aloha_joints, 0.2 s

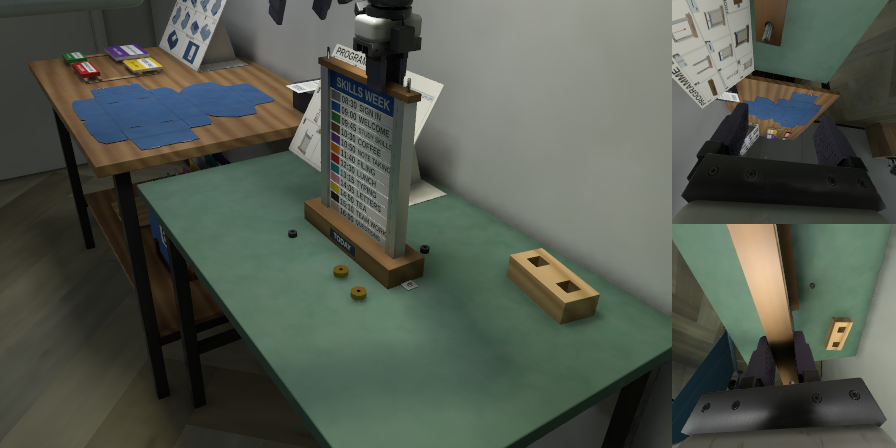R joints 78 25 -98 102 77 -79 -11, 476 -58 1063, 0 0 -100, 100 0 0, 25. L joints 91 32 -105 114 81 -101 -8, 446 175 1139, 0 43 -90, -100 0 0, 80. Torso joints 522. Camera -94 -813 1337, 46 73 -50, 85 -53 1
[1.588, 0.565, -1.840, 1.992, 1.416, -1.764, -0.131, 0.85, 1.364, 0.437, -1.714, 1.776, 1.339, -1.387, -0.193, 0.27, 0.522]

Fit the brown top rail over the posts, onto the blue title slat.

[1.568, 0.566, -1.844, 2.010, 1.401, -1.749, -0.099, 0.43, 1.362, 0.437, -1.715, 1.776, 1.339, -1.386, -0.193, 0.47, 0.521]
